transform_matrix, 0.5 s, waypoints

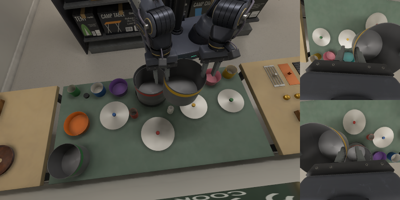R 433 -227 336, 27 -1 -96, -8 -100 -1, 32. L 451 -32 335, 26 -3 -97, -10 -100 1, 33. Base. Camera 728 -319 831, -40 5 -92, 21 98 -4
right matrix: 0.961 -0.083 0.265 0.433 -0.084 -0.996 -0.008 -0.227 0.265 -0.015 -0.964 0.336; gripper: 0.032
left matrix: 0.961 -0.097 0.258 0.451 -0.092 -0.995 -0.032 -0.032 0.260 0.007 -0.966 0.335; gripper: 0.033
base: 0.000 0.000 0.000

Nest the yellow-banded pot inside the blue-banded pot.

right matrix: 0.963 -0.094 0.252 0.350 -0.087 -0.995 -0.039 -0.319 0.254 0.015 -0.967 0.343; gripper: 0.030
left matrix: 0.962 -0.094 0.255 0.369 -0.091 -0.996 -0.022 -0.112 0.256 -0.002 -0.967 0.343; gripper: 0.030
